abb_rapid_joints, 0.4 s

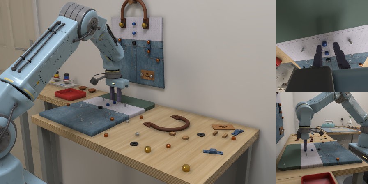R joints -3 48 22 76 -38 70 9, 651 162 43, 0 0 -100, -1 -100 0, 28. Torso joints 462. Camera -172 -667 393, 74 62 -27, 64 -77 -1
MoveAbsJ [-2.9,47.9,22.3,76.5,-38.0,69.6,9.4], vmax, fine, tool0;
g_MoveTo 27.5;
Set_torso [462.0];

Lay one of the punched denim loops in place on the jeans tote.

MoveAbsJ [2.4,42.7,20.9,81.9,-35.1,68.4,10.7], vmax, fine, tool0;
